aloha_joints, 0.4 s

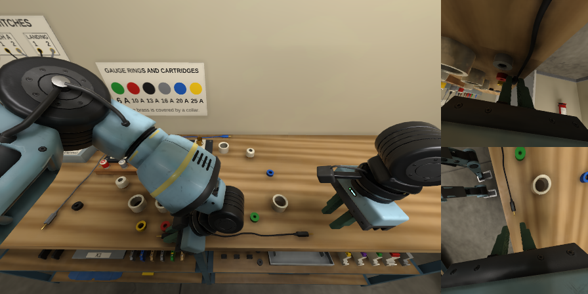R joints 139 68 -109 137 100 -82 -24, 346 -261 112, -1 8 -100, 100 3 -1, 23. L joints 133 -2 -128 113 107 -93 14, 337 136 22, -1 72 -69, -100 -1 0, 12. Torso joints 416. Base. Head 0 42. Camera 193 0 469, 74 0 -67, 0 -100 0
[2.322, -0.042, -2.233, 1.971, 1.864, -1.620, 0.242, 0.11, 2.435, 1.183, -1.911, 2.398, 1.747, -1.423, -0.422, 0.21, 0.416, 0.000, 0.000, 0.000, 0.001, 0.732]

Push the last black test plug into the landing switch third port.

[2.379, 0.096, -2.153, 2.079, 1.828, -1.525, 0.231, 0.00, 2.463, 0.993, -1.963, 2.406, 1.702, -1.480, -0.247, 0.21, 0.416, 0.000, 0.000, 0.000, 0.000, 0.732]
